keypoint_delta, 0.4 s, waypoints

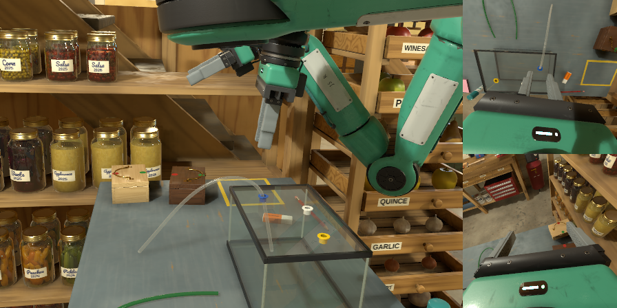R -69 121 908, -86 51 -8, -7 5 100, 110. L 62 190 703, -13 99 -1, -5 0 100, 30. Camera 414, 1 30 95, 100 -5 0

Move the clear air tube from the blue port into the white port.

R500500500 L487531501511500497511501506
